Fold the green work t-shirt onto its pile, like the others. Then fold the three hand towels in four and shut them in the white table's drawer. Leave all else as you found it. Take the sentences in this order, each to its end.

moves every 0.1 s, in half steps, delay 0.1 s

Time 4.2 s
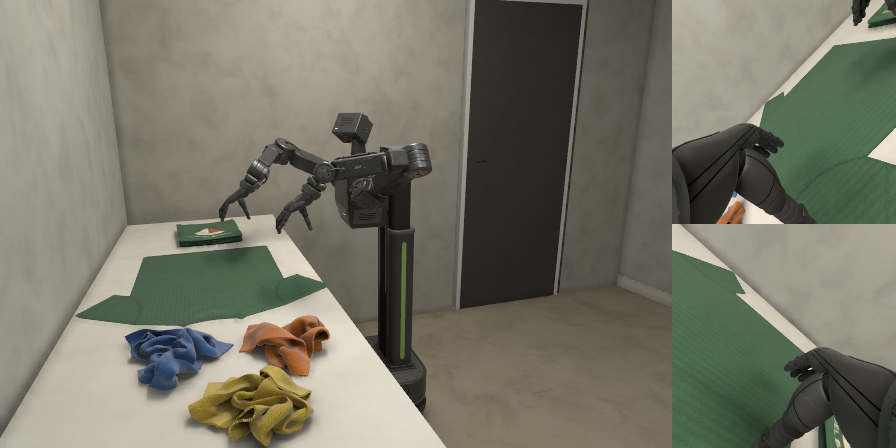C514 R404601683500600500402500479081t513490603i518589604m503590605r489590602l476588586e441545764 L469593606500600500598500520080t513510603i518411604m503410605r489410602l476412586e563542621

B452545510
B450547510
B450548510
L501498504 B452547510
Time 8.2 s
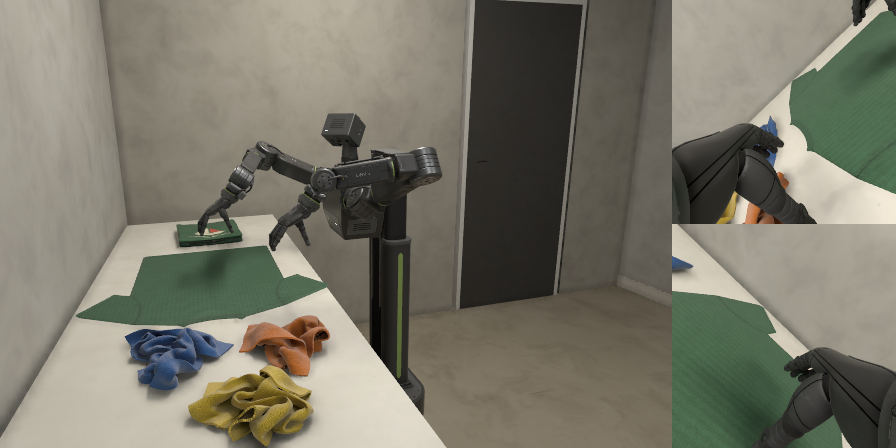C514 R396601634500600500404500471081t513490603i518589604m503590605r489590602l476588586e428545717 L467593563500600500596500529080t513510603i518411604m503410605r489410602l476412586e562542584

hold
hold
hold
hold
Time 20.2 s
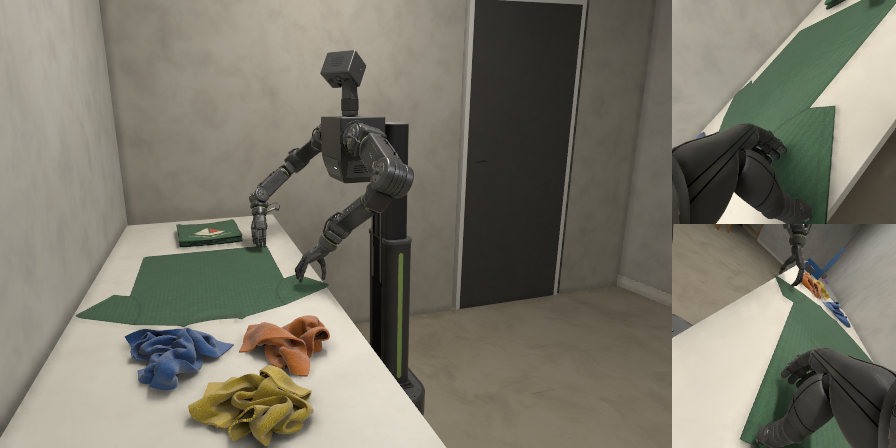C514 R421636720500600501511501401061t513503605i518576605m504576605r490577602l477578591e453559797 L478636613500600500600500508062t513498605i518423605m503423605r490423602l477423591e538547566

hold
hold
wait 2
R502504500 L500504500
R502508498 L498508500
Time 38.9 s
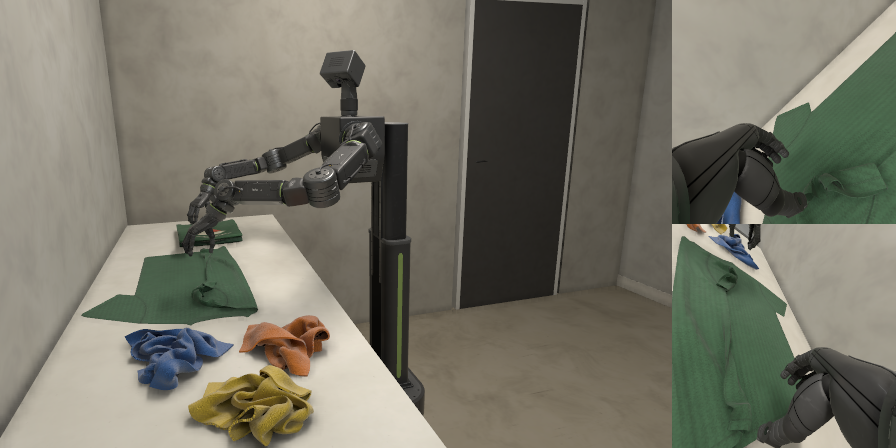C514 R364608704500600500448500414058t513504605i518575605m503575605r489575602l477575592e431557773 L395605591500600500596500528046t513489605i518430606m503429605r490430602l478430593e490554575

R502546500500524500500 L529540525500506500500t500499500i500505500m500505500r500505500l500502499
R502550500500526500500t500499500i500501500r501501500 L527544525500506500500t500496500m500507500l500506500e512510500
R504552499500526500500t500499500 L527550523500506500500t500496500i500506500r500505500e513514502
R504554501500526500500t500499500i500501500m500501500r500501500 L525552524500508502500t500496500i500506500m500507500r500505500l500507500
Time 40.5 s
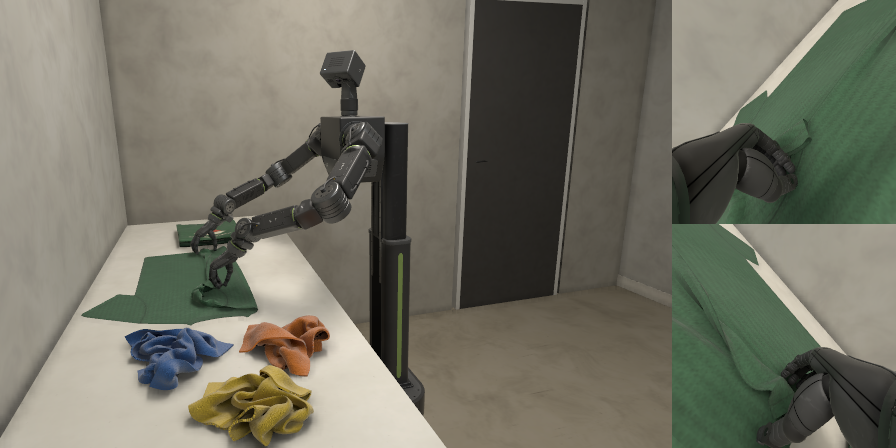C514 R365638704500600500415500448061t513503605i518576605m503576605r489576602l477578591e436571766 L407636602500600500599500511000t513465603i517456604m504453604r490452603l477450592e496566579

hold
Li500499500
Rt500502500i500498500m500499500r500499500l500499500 L500498500
Rt500508500i500495500m500497500 L498500500500500502500
Rt500501500i500499500m500499500r500497500l500498501 L494502499
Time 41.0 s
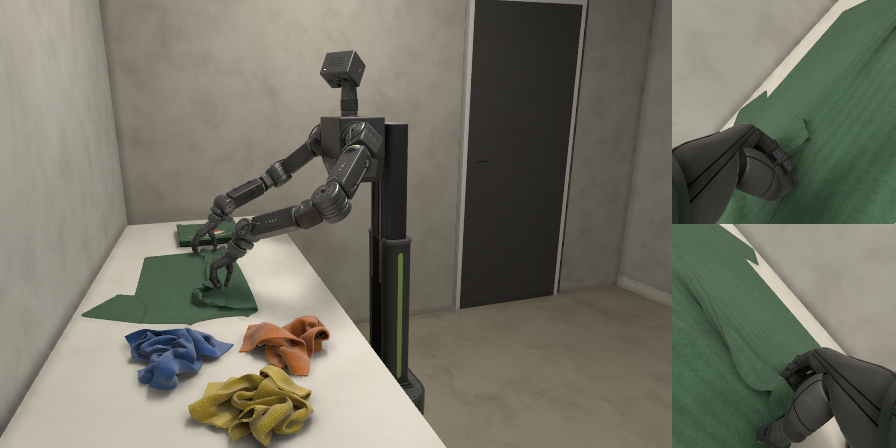C514 R365638704500600500415500448060t513504605i518575605m503576605r489576602l477577591e436571766 L407636602500600500599500511004t513469604i518452605m503452605r490452602l477450592e496566579

Rt500513499i500493500m500495500 L491504498501498504500
Rt500501500i500498500m500498500l500495501 L487504494
Rt500506500i500496500m500498500r500494500l500493501 L480506494501500504500
Rt501516497i500490499m500493499r500491500l500491500 L476504492499500504500
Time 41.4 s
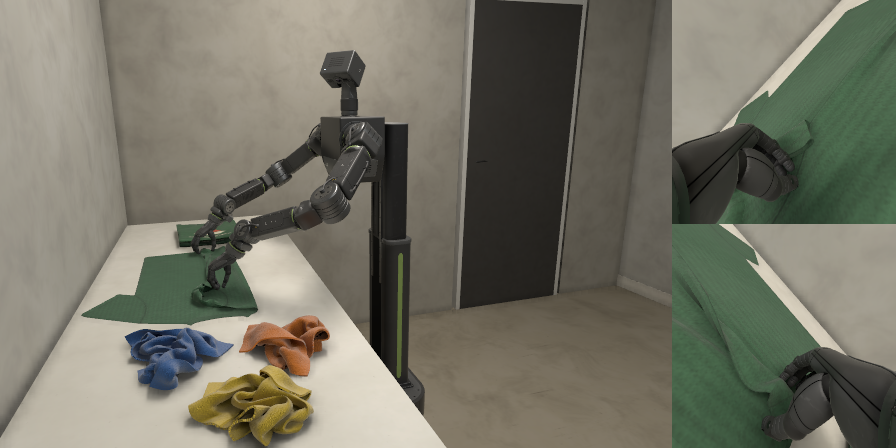C514 R365638704500600500415500448047t513511605i518570605m503572605r489573602l477573592e436571766 L405637601499600500599501512004t513469604i517452605m503452605r490452602l477450592e495567579

Rt500501500i500497500m500495500r500496500l500498500 L473504489499500506500
Rt499500500i500496500m500495500r500495500l500497500 L469502488500500508500
Rt500498500m500500501r500496500l500497500 L467500488500500508500
Rt501513498i500492499m500498500r500494500l500495500 L465500486498500509500
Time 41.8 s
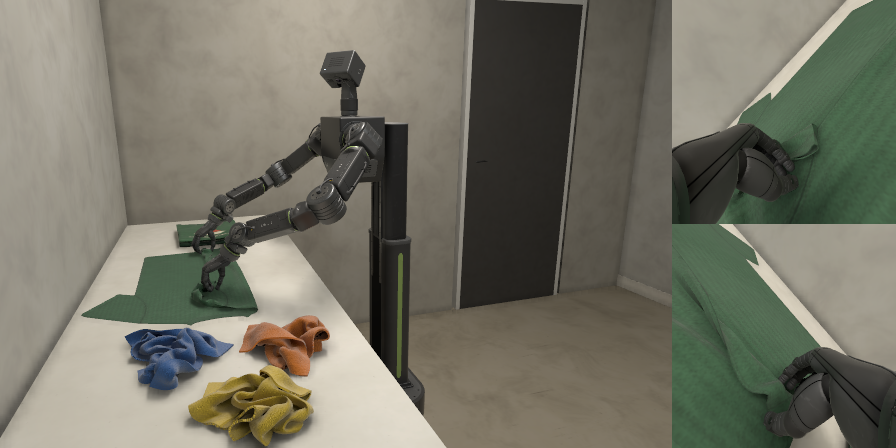C514 R365638704500600500415500448038t513516604i518565605m503567605r489566602l477568592e436571766 L399638599495600500599505512004t513469604i517452605m503452605r490452602l477450592e493568581

Rt500501500i500498500r500498500l500500499 L460498485498500509500e470498516
Rt500501501i500496500m500495500r500495500l500496500 L460498483498500511500e469498518
Rm500495500l500496500 L458498482498500511500e467498521
Rt500502500i500496500r500494500l500495500 L458498482498498511500
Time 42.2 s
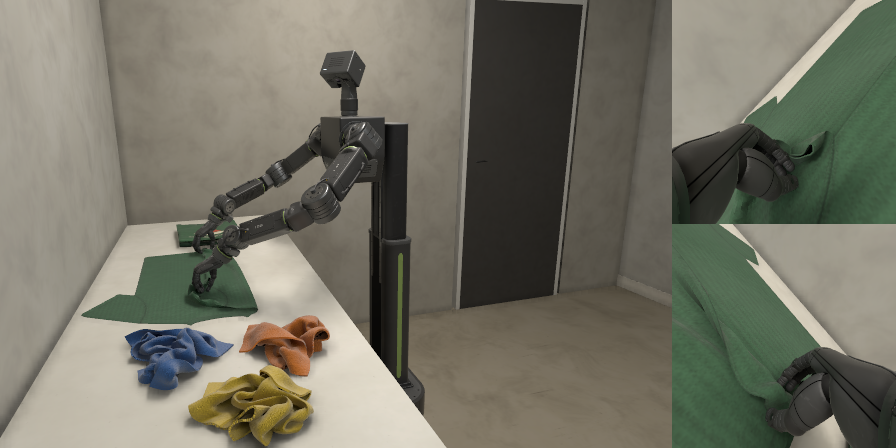C514 R365638704500600500415500448030t513520604i518560605m503564605r489561603l477564592e436571766 L392638597490600499599510511004t513469604i517452605m503452605r490452602l477450592e489568584

Rt500503500i500496500m500495500l500495500 L458500482498498511500
Rt500505500i500496500m500495500r500495500l500495500 L460500481500498510500
Ri500496500m500495500l500495500 L458498482500498508500
Rt500504500i500496500m500495500r500495500l500495500 L455496480498498509500
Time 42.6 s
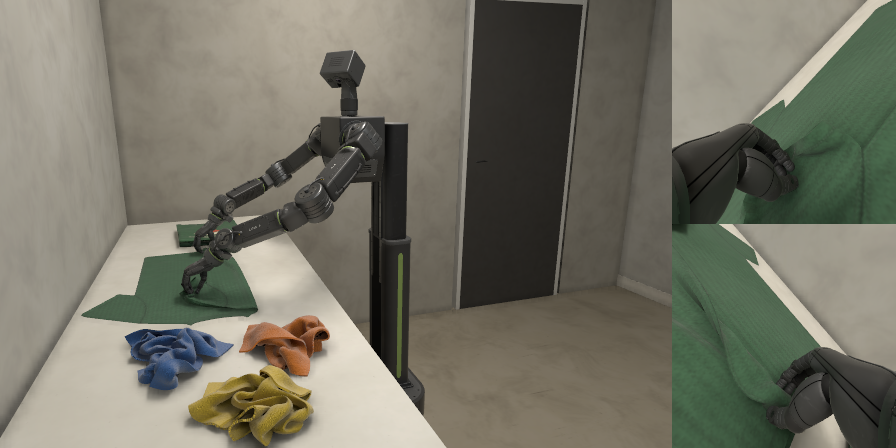C514 R365638704500600500415500448021t513523605i518556605m503558605r489555603l477557592e436571766 L385638593485599499598515512004t513469604i517452605m504452605r490452602l477450592e484568587

Rt500504500i500496500m500495500 L455498480498498509500
Rt500504500i500496500m500495500r500495500l500495500 L455496480498496509500
Rt500505500i500495500m500495500 L459496479498496509500
Rt500505500i500495500m500495500r500494500l500495500 L464496482498496509500
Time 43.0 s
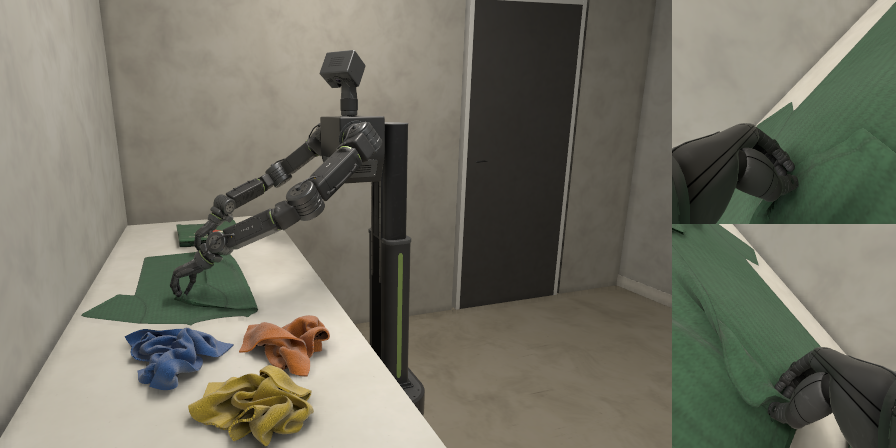C514 R365638704500600500415500448011t513528605i518551605m503552605r489550603l477552592e436571766 L377638590481598498597519513004t513469604i517452605m503452605r490452602l477450592e477567593

Rt500505500i500495500m500495500r500494500l500495500 L472494483498496509500
Rt500505500i500495500m500495500r500494499l500495500 L479490486500496508500t500501500i500499500m500499500r500499500l500499500
Rt500506500i500495500m500495500r500494499l500494500 L486482489499496504500
Rt500507500i500494500m500494500r500494500l500494500 L490472492500494502500l500498500
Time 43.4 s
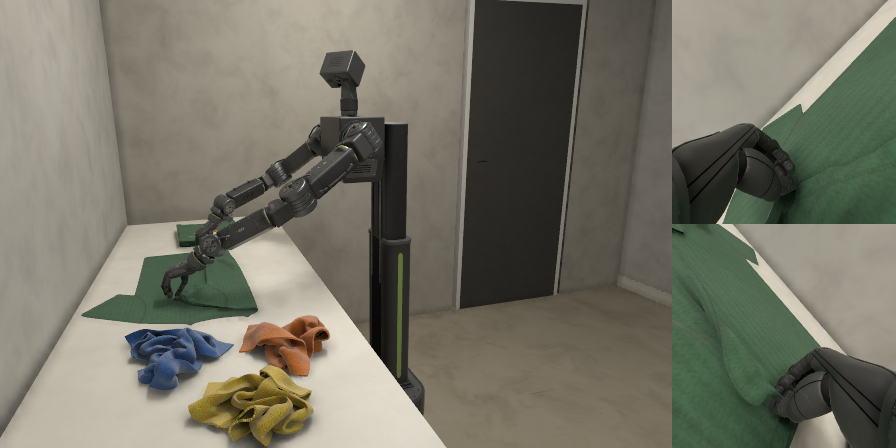C514 R365638704500600500415500448003t513531605i518547606m503547606r489543602l476546592e436571766 L371637587476597497596524515005t513470604i518452605m503452605r490451602l477450592e471566599

Rt500509499i500493499m500494500l500495500 L495462493i500499500m500499500r500499500
Rt500505498i500492497m500493499 L497454494500494502500t500501500i500499500m500499500
Rt501521494i499489496m501493497 L499452496
Rt503537484i497481492m502489494 L500458498500496500500i500499500m500499500r500499500
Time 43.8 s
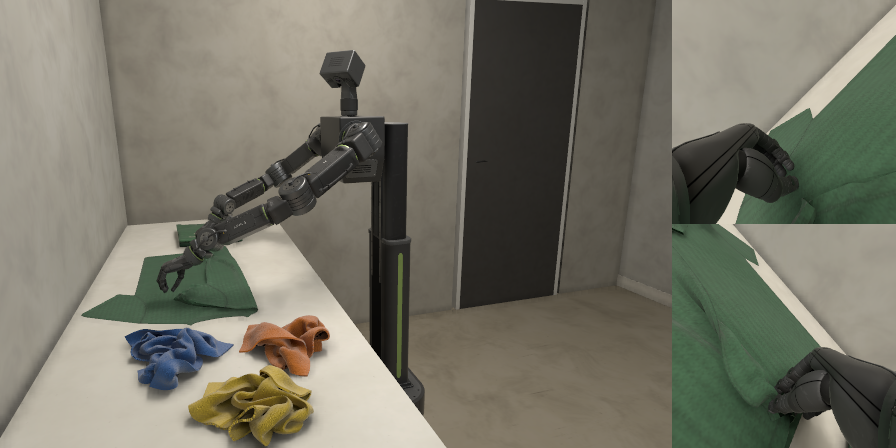C514 R365638704500600500415500448001t513530607i519544606m502543607r489539603l476540592e436571766 L370631586476597496595524518007t513471604i518451605m503451605r490450603l476448592e471564597

Rt506549471i496475486m502486491 L502466498500496500500
Rt506549469i495473485m501484490 L502476500
L504486501
Rt506548470
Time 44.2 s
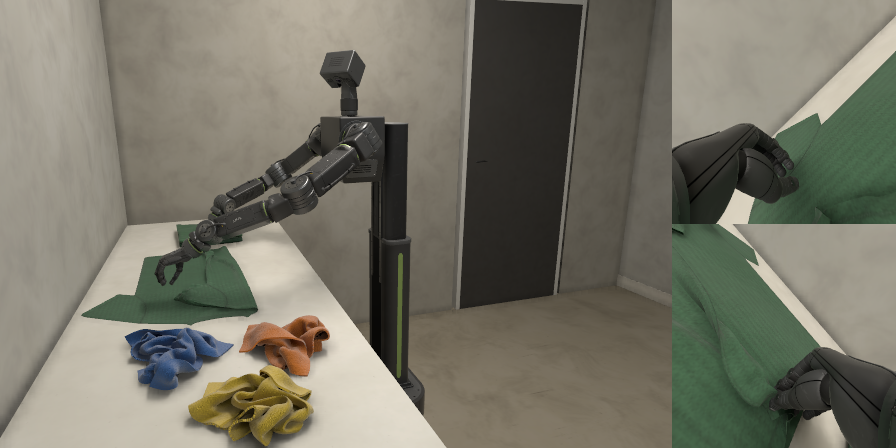C514 R365638704500600500415500448000t514533606i519545606m503545607r489538603l476540592e436571766 L369626585476597496595524520008t513471604i518450605m503450605r490450603l476448592e472563594

hold
Rm502484491
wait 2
R504492501
R507482503
R511470504
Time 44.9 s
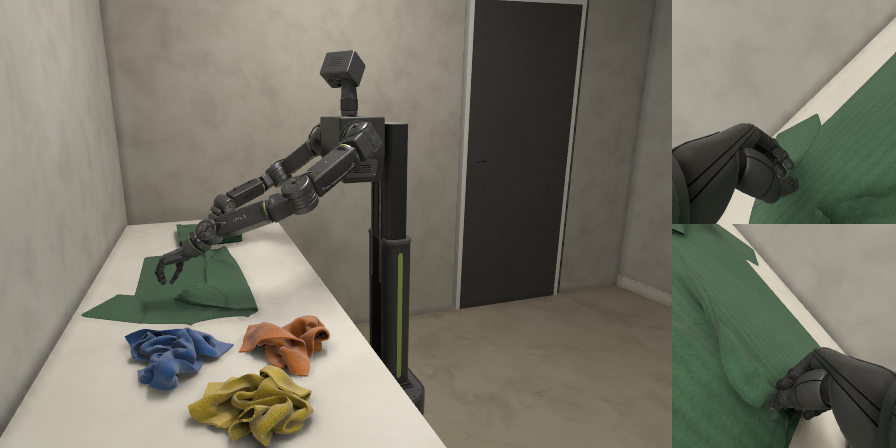C514 R365638704500600500415500448000t514533606i519545606m503544607r489538603l476540592e436571766 L369626585476597496595524520008t513471604i518450605m503450605r490450603l476448592e473563593

R518462507500500502500
R526454509
R537452511
R548452515
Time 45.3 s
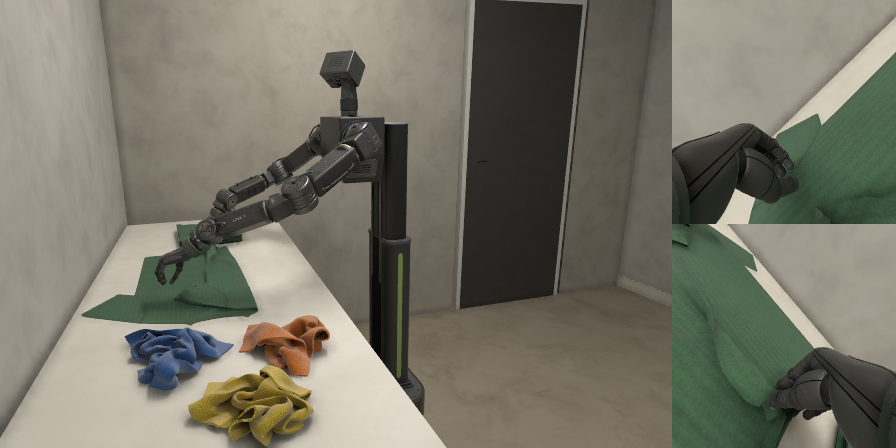C514 R368631705499600500415500448000t514534606i519545606m503544607r489538603l476540592e437569770 L369626585476597496595524520008t513471604i518450605m503450605r490450603l476448592e473563593

R556456518
R565464520e520480551
R567474520
R571488521
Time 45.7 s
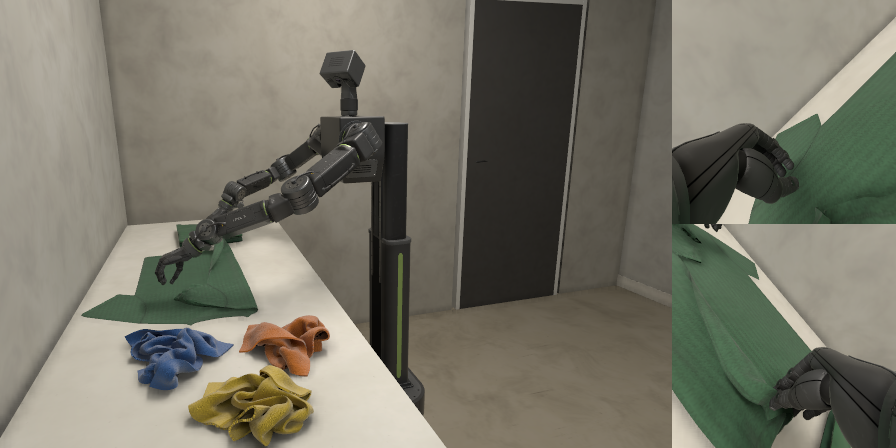C514 R377625707499600500415499448000t514534606i519545606m503544607r489538603l476540592e440566779 L369626585476597496595524520008t513471604i518450605m503450605r490450603l476448592e473563593

R571496521
R572504523
R571510521
R569516519
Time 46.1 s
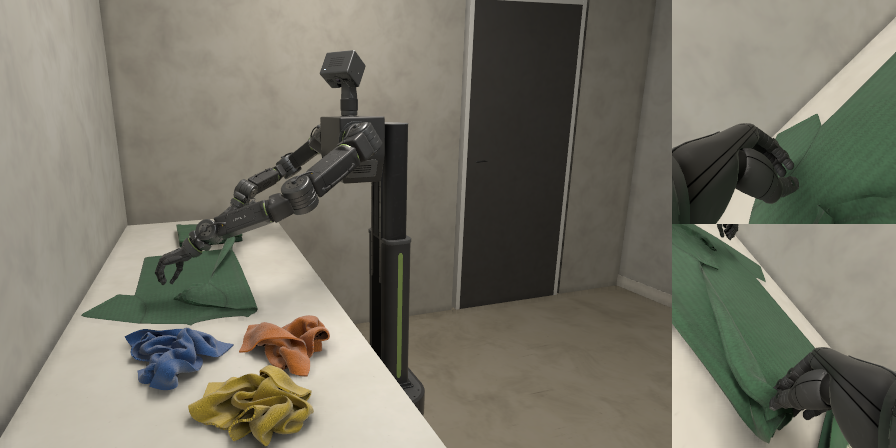C514 R388624711499600500415499448000t514534606i519545606m503544607r489538603l476540592e445564787 L369626585476597496595524520008t513471604i518450605m503450605r490450603l476448592e473563593

R565520518
R556524518
R548526515
R537524511
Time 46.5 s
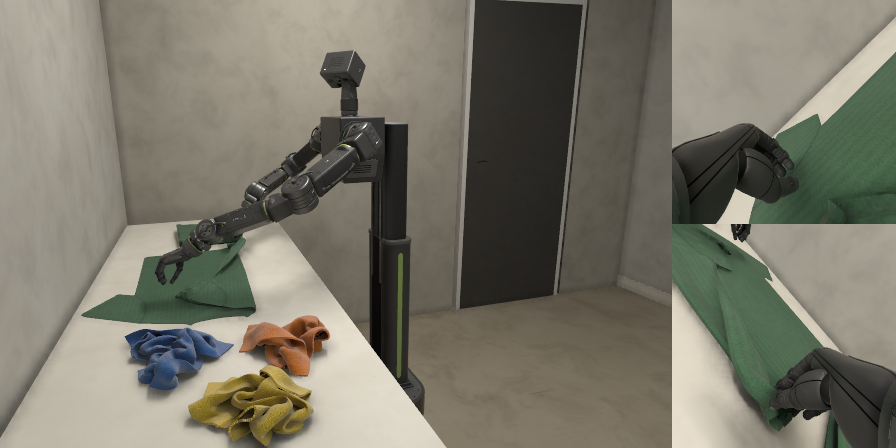C514 R398627713499600500415499448000t514534606i519545606m503544607r489538603l476540592e450564792 L370626585476597496595524520008t513471604i518450605m503450605r490450603l476448592e473563593

R526520507
R515512503
R509506502
hold
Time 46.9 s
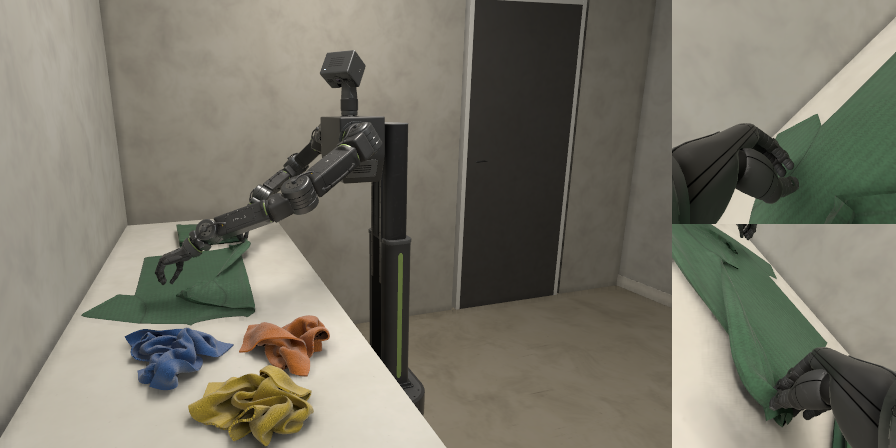C514 R402631715500600500415500448000t514534606i519545606m503544607r489538603l476540592e453565793 L370626585476597496595524520008t513471604i518450605m503450605r490450603l476448592e473563593

hold
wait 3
R495496497
R487496494
R474494491
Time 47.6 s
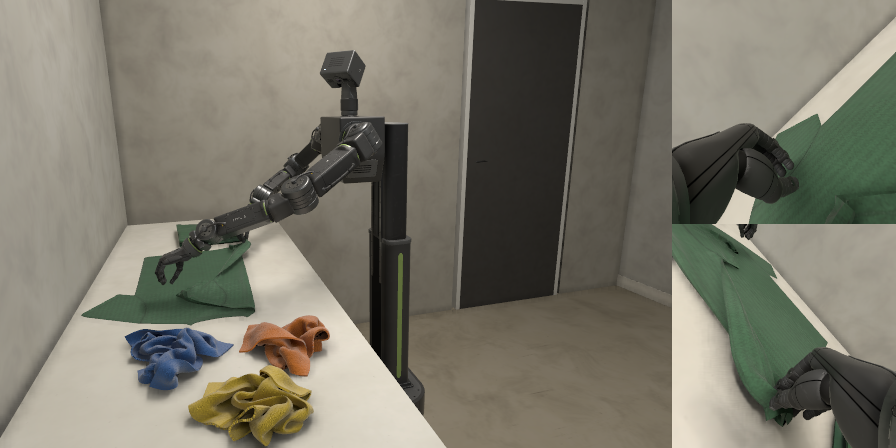C514 R402631715500600500415500448000t514534606i519545606m503544607r489538603l476540592e453565793 L370626585476597496595524520008t513471604i518450605m503450605r490450603l476448592e473563593

R465496488500498500500
R455498486
R448500484
R446508484500500500500
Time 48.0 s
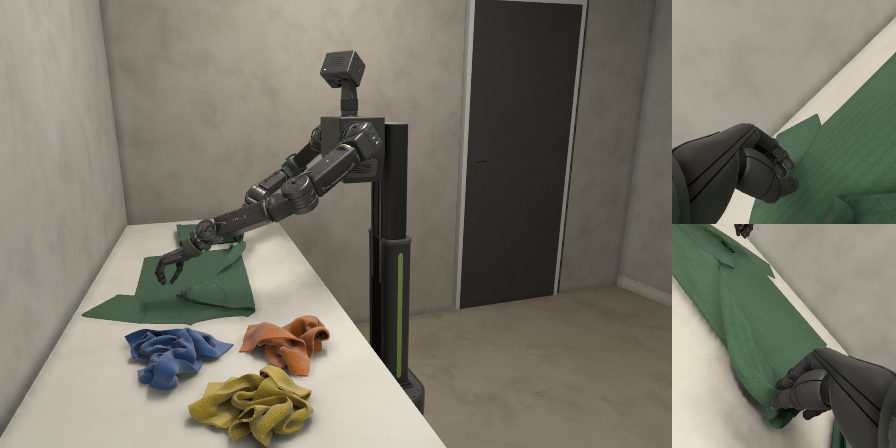C514 R397631713500600500415500447000t514534606i519545606m503544607r489538603l476540592e450566790 L370626585476597496595524520008t513471604i518450605m503450605r490450603l476448592e473563593

R448514484e470510461
R452520485
R461524487
R474524491
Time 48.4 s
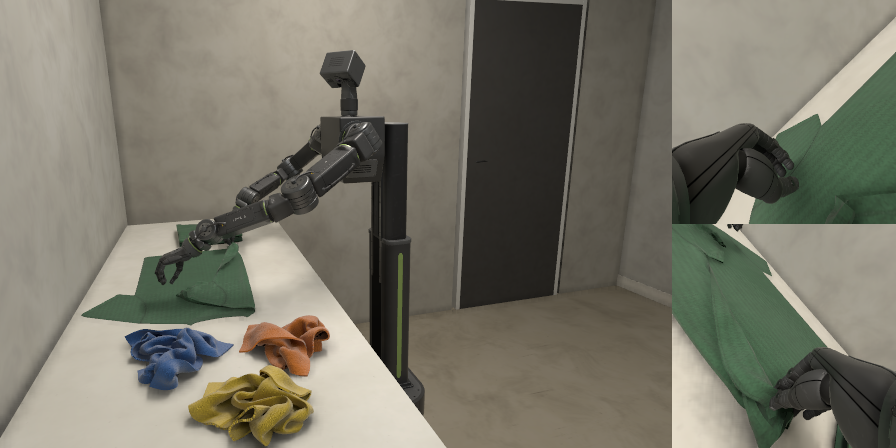C514 R388633711500600500415500447000t514534606i519545606m503544607r489538603l476540592e446568785 L369626585476597496595524520008t513471604i518450605m503450605r490450603l476448592e473563594

R483520495
R491512498
hold
R500502500
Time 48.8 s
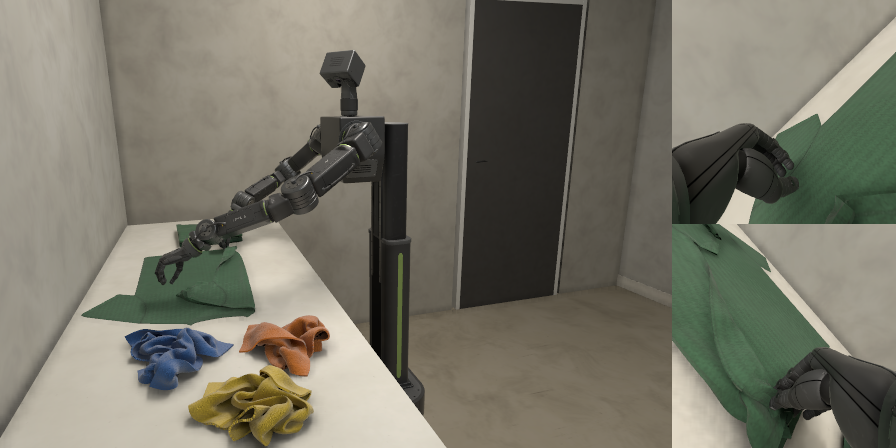C514 R384636709500600500415500447000t514534606i519545606m503544607r489538603l476540592e444569781 L369626585476597496595524520008t513471604i518450605m503450605r490450603l476448592e473563594

hold
hold
hold
R500498498t505543474i496475487m502486492r500501500l500501500
R498498498t502529487i497483493m501490495r500502500l500502500
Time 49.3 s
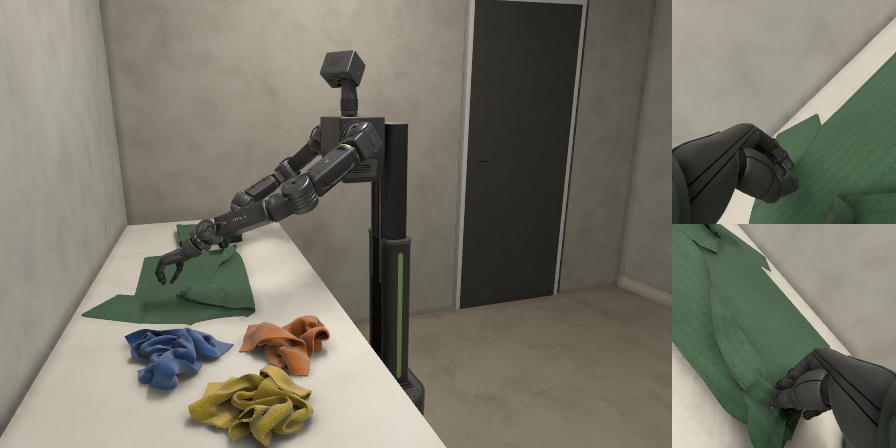C514 R384637709500600500415500447000t514534606i519545606m503544607r489538603l476540592e444570781 L369626585476597496595524520008t513471604i518450605m503450605r490450603l476448592e473563594

R495498497t499504497i499498498m501502498r500507500l499510501
R495498497t499501499m501500499r500504500l500504500
R495498495t498497498i498503499m501506499r500507500l500506500
R495498495t499502498i499501499m501501500r500502500l501500499
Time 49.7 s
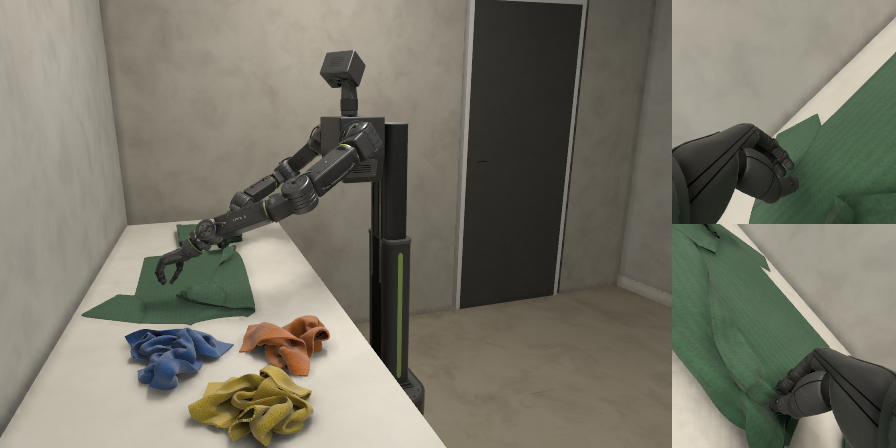C514 R382637709500600500415500447000t513531606i518544606m503544606r489543602l476546592e444570780 L369626585476597496595524520008t513471604i518450605m503450605r490450603l476448592e473563594

R495498495t499497497i499506497m501507499r500507500l501505500
R495498495t500499498i500504497m500503499r500503500l501503500
R495498495t500493498i500510497m500508499r500508500l499508500
R493498493t500495501i500506501m500505501l500506500
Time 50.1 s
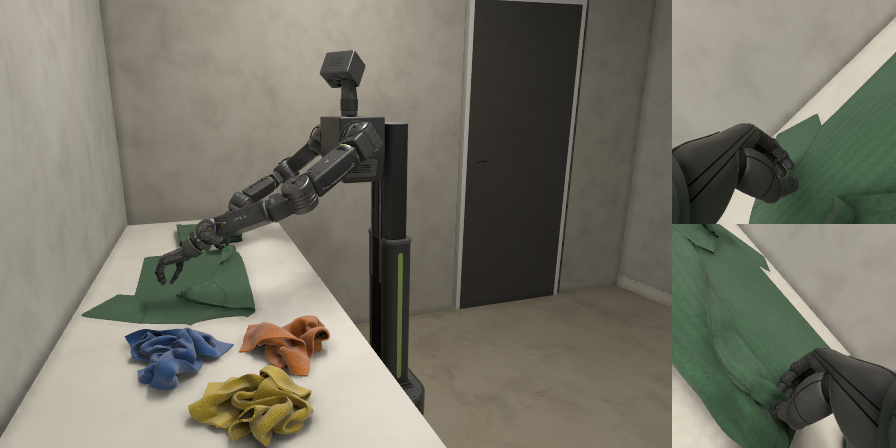C514 R381637708500600500415500447007t512530603i517549603m504550604r489549602l477550592e443570779 L369626585476597496595524520008t513471604i518450605m503450605r490450603l476448592e473563594

R493498493t500490502i500508503m500509501r500508500l500507500
R493498493t500490502i500508503m500509501r500509500l500509500
Rr500509500l500509500
R499498496i500504500
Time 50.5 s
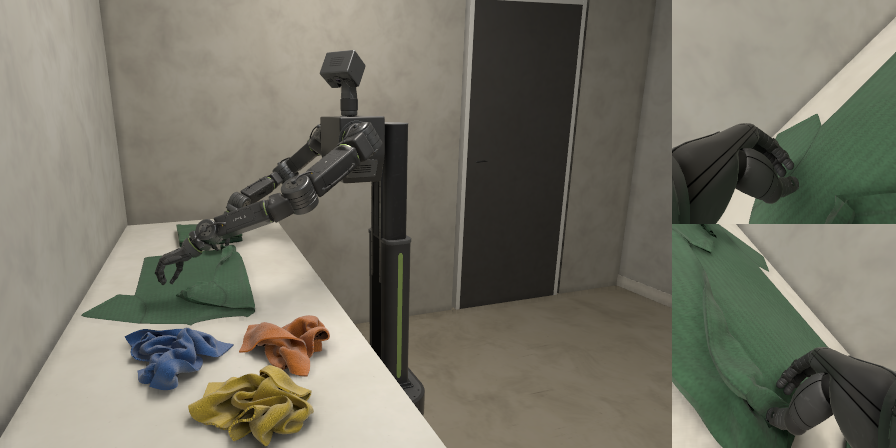C514 R380637707500600500415500447028t512520605i517560606m504560606r489559602l476560592e442570778 L369626585476597496595524520008t513471604i518450605m503450605r490450603l476448592e473563593

hold
hold
hold
R496500499t501499500m500501500 L504494501t500501500i500499500m500499500r500499500l500499500
R489500494498500502500i500501500r500501500l500501500 L506490499500500498500t500503500i500498500m500498500r500498500l500497500
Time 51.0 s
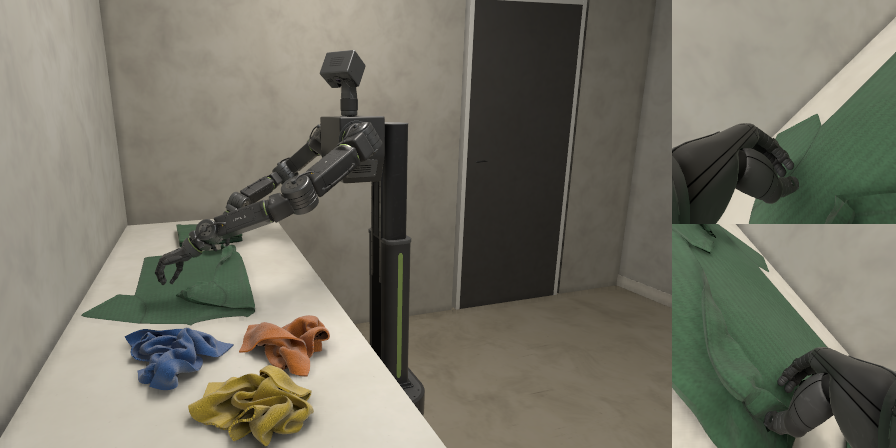C514 R380637706500600500415500447033t512517605i517562606m504562606r489563602l476564592e442570777 L369626585476597496595524520008t513471604i518450605m503450605r490450603l476448592e473563593

R477500488497500505500t500498500i500502500m500502500l500502500 L508484498m500498500
R466500484495502507500 L510478498499500496500t500503500i500497500m500497500r500497500l500497500
R457498480496502509500t500497500i500502500m500502500r500502500l500503500 L512474498499500494500t500503500i500497500m500497500r500497500l500497500
R446498476496502509500l500502500 L514470497501500494500
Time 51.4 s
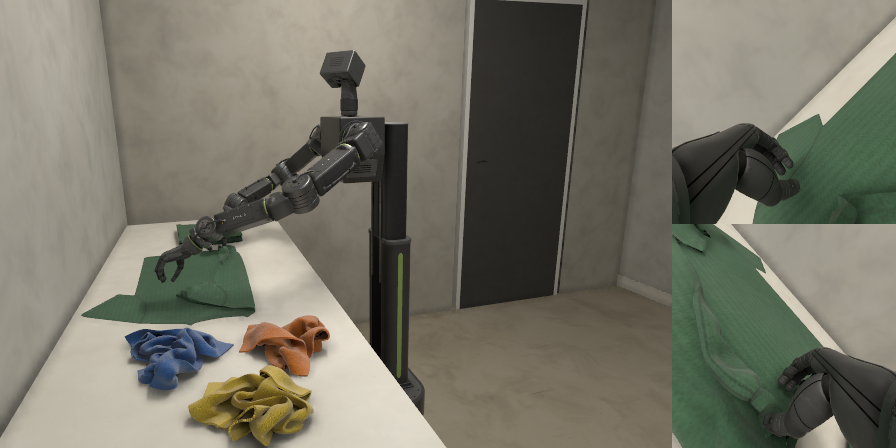C514 R375637704498600498415497448036t512515605i517564606m504564606r489564602l476566592e441571775 L370624585478597495595523520014t513474604i518447605m503447605r490447603l476445592e474562592

R440498473496500509500t500497500i500502500m500502500r500503500l500502500 L514470497500500492500t500504500i500495500m500496500r500496500l501496500e502476481
R433498470495500507500 L514470497502500491500t500503500i500497500m500497500r500497500l501498500
R434496472495500507500t500498500i500502500m500502500r500502500l501502500 L514470497502502489500t500506500i500494500m500494500r500494500l500495500
R440492473i500502500 L516472497502502489500t500502500i500498500m500498500r500498500l500498500
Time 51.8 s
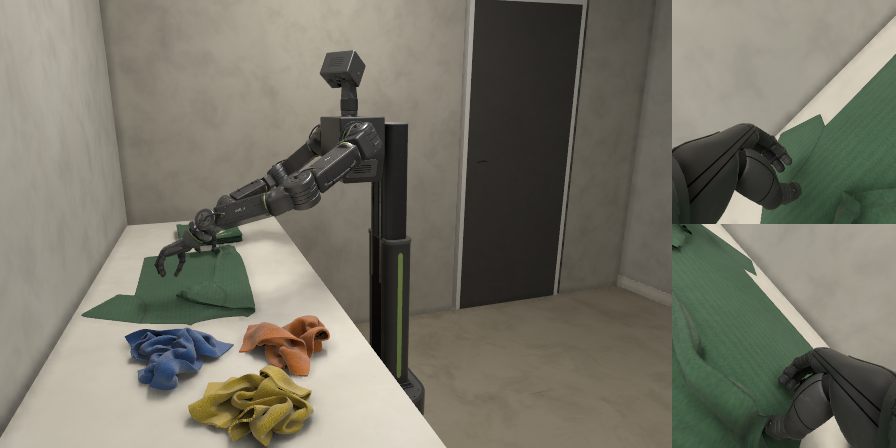C514 R365637700494600496415492448041t512512605i517566606m503566606r489567602l476568592e437572767 L372619584482598496596519520022t512478604i518443605m503443605r490443603l477441592e475559588

R451484479499496504500t500498500i500502500m500502500r500502500l500502500 L518472497502502489500t500505500i500495500m500495500r500495500l500495500
R462470485500492502500i500502500m500502500 L518472497502504489500t500502500i500498500m500498500r500498500l500498500
R474450491502490500500t500498500i500502500r500502500l500502500 L519470492502506489500t500505500i500495500m500495500r500495500l500495500
R481432496504488497500t500498500i500502500m500502500r500502500e471458497 L517470495502508489500t500502500i500498500m500498500r500498500l500498500
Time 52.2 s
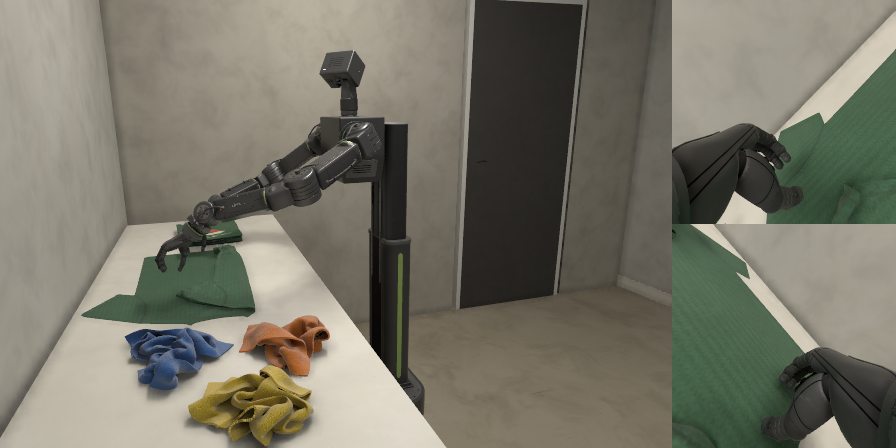C514 R356634696492600495416491446045t512511605i517568606m503568606r489568602l477571592e433570760 L375615583488599497597512519031t512482604i518439605m503439605r490438603l477437592e476555585

R487422498503486495500 L519472492502508491500t500505500i500496500m500496500r500496500l500495500
R494422499503482495500 L519472494502508491500t500502500i500498500m500498500r500498500l500498500
R500424502503478495500 L520472496502508491500t500504500i500497500m500496500r500496500l500496500
R507426505503476495500 L520472496500508492500m500498500r500498500l500498500
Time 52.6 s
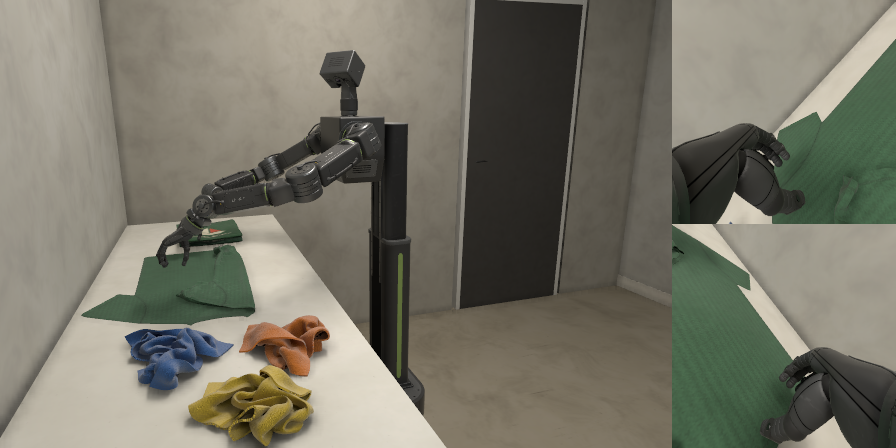C514 R354622696495600496421494439048t512509605i518570606m503570606r489570602l477572592e429563761 L378610582493600499599507514038t512486604i518435605m503435605r490435603l477433592e477552583

R512428508505476495500 L520472498501506494500t500504500i500497500m500497500r500497500l500497500
R514432511505476495500 L520472498501506494500
R517440513505478495500 L518476499501506494500i500497500m500498500r500498500l500498500
R517446513503480495500 L516478499t501502500m500498500r500498500
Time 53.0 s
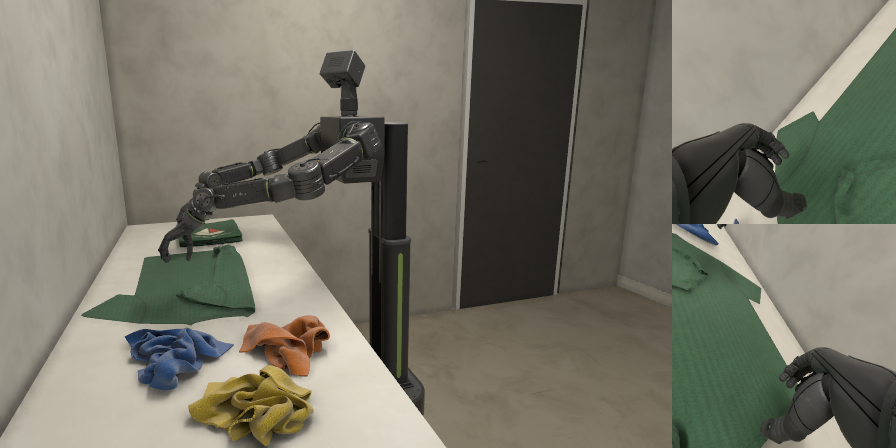C514 R355611697498600499430497428048t512509605i518570606m503570606r489570602l477572592e427558764 L381606581497600499599503511045t512490604i518432605m503432605r489431603l477429592e479550580

R516458511503484495500 L514484499501504496500
R514468510502488498500 L510486500
hold
R507490503
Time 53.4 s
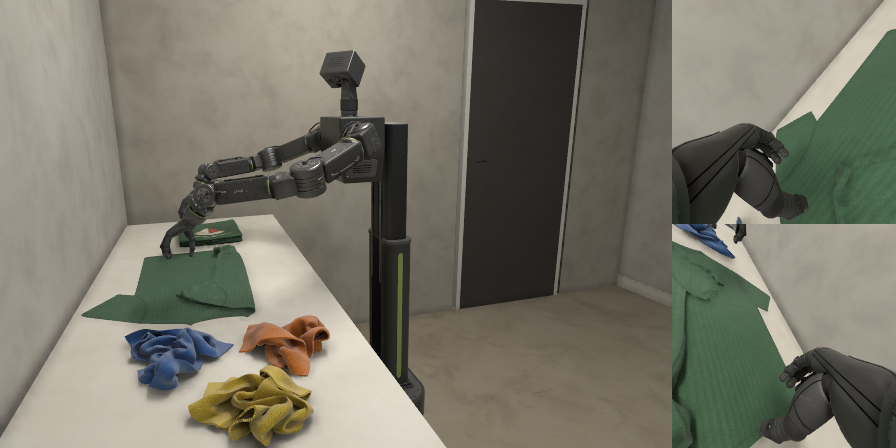C514 R357604699500600500437500422048t512509605i518570606m503570606r489570602l477572592e427554767 L382604581499600500600501508048t513491605i518430605m503430605r489430603l477428592e480548579

hold
hold
hold
B502500500
B509501500
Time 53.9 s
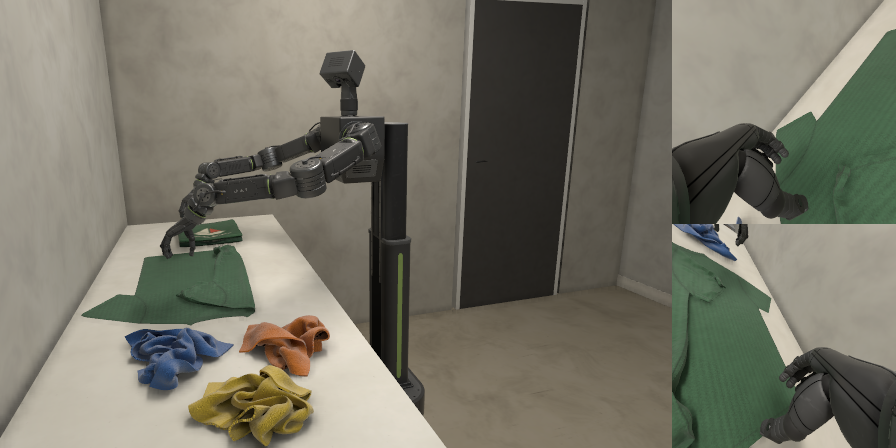C514 R358603699500600500438500422048t512509605i518570606m503570606r489570602l477572592e427554768 L382603581499600500600501508048t513491605i518430605m503430605r489430603l477428592e480548579

B520502500
B530503500
B538504500
B544505500
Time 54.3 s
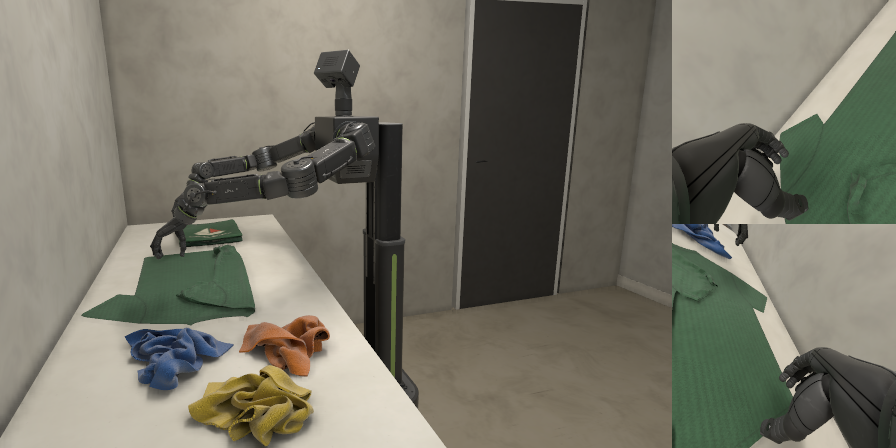C514 R349603696500600500437500422048t512509605i518570606m503570606r489570602l477572592e420554764 L374603578499600500600501508048t513491605i518430605m503430605r489430603l477428592e473548576

B548505500
L506496501 B549505500
B548505501
B544505501
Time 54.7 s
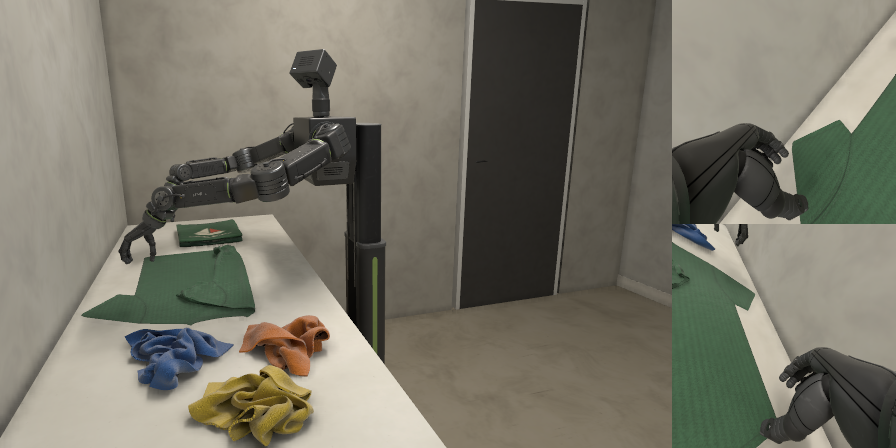C514 R330603687500600500438500422048t512509605i518570606m503570606r489570602l477572592e401554757 L355603569500600500600500508048t513491605i518430605m503430605r489430603l477428592e455548568

B538504500
B531504500
B522503500
B511501500
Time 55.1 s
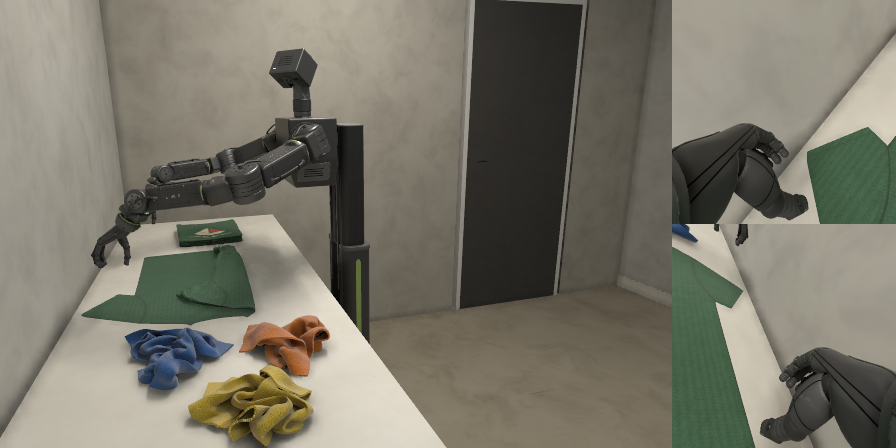C514 R315604681500600500438500422048t512509605i518570606m503570606r489570602l477572592e386554751 L340604563500600500600500509048t513491605i518430605m503430605r489430603l477428592e440548561

hold
hold
hold
hold
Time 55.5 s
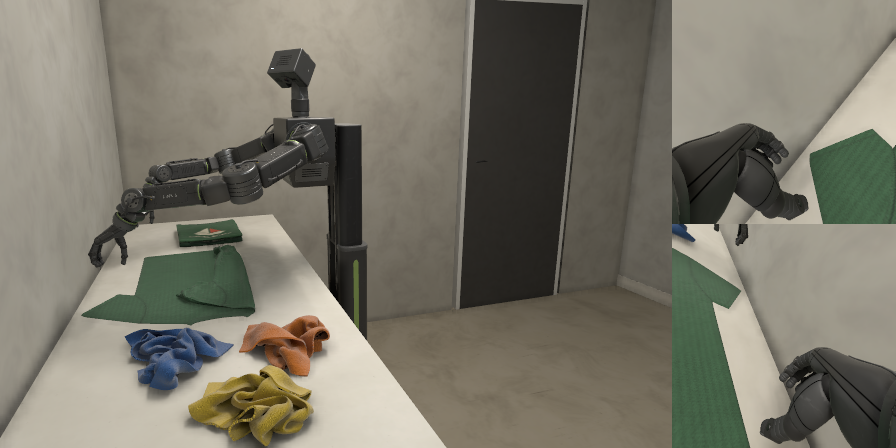C514 R315603681500600500438500422048t512509605i518570606m503570606r489570602l477572592e383554750 L340603563499600500600501508048t513491605i518430605m503430605r489430603l477428592e438548560

hold
hold
hold
hold
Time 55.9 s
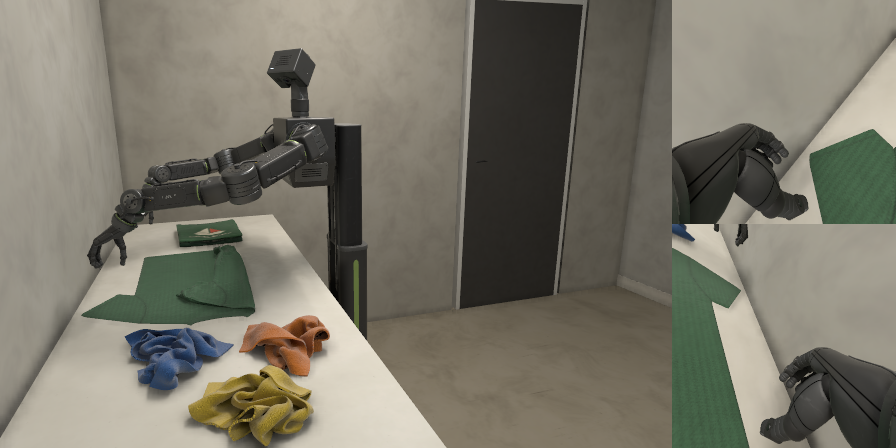C514 R314604680500600500438500422048t512509605i518570606m503570606r489570602l477572592e383554749 L339604563500600500600500508048t513491605i518430605m503430605r489430603l477428592e437548560

hold
L502498502
R502498500e497504494 Le494506503
Re497508496 Le496508501
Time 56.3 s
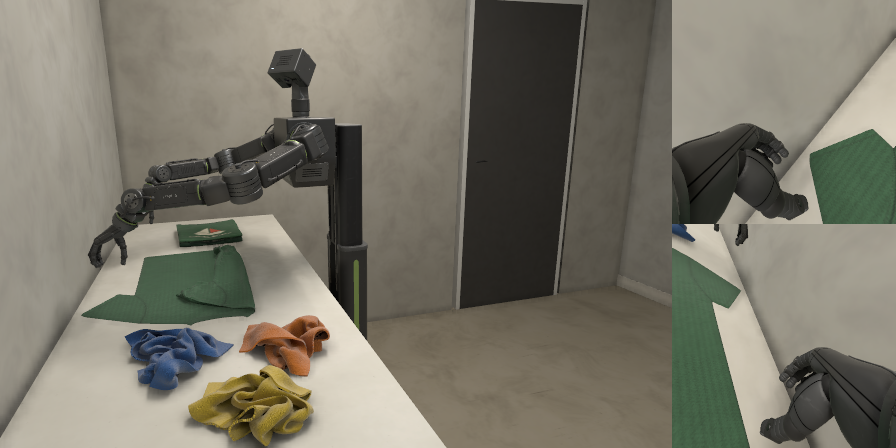C514 R314603681500600500438500422048t512509605i518570606m503570606r489570602l477572592e383554750 L339603563499600500600501508048t513491605i518430605m503430605r489430603l477428592e437548560

Re496512499 Le498512498
R502496502e496516499 L502496502e498516498
Re496520499 Le498520498
Re494522499 Le497522496
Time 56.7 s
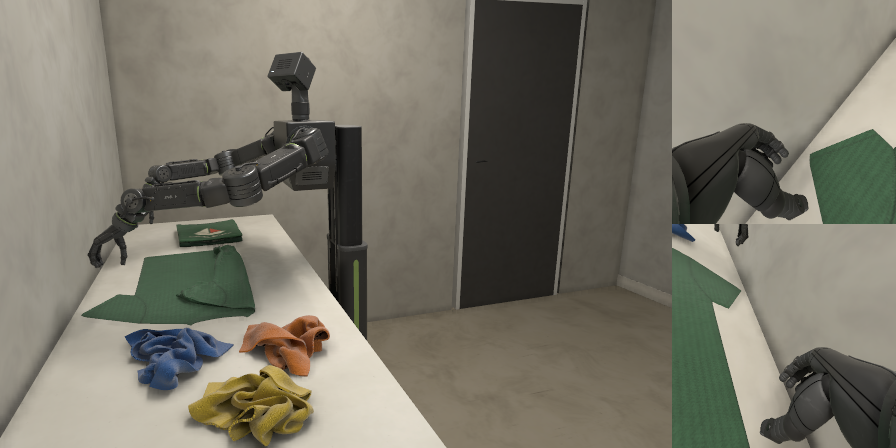C514 R315603680500600500438500422048t512509605i518570606m503570606r489570602l477572592e383555750 L339603563499600500600501508048t513491605i518430605m503430605r489430603l477428592e437550560

Re494524499 Le497524496
Re494528499 L502496500e497526496
Re494530499 Le497528496
Re494532499 Le497530496
